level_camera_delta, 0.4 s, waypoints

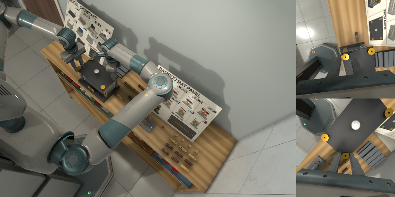R -119 991 637, 0 100 0, 7 0 100, 34. L -337 991 684, 0 100 0, 68 0 73, 34. Base. Camera 1141, 8 89 44, 100 -9 0

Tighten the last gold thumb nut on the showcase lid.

R500500500499380500500 L500500500500600501485 B500500500
